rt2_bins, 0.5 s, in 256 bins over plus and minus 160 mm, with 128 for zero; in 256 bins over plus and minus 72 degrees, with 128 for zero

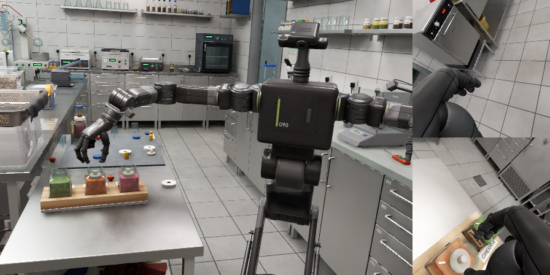R 454 -638 165, 4 -2 -100, 81 -58 4, 48, tips 16 15 124, 24 73 125, 6 83 126, -10 41 64, -22 40 58. L 400 337 305, 0 0 -100, -97 25 0, 96, tips 15 12 123, 21 -106 124, 4 -106 125, -13 -107 122, -28 -104 102. Base. Camera 1496 67 585, -93 -27 -26, -30 95 5

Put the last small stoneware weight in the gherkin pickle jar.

0 128 128 132 128 128 128 174 127 137 128 128 125 128 128 118 127 128 127 129 128 127 130 128 129 128 128 128 128 0 128 128 128 128 128 128 128 128 128 128 128 128 128 128 128 128 128 128
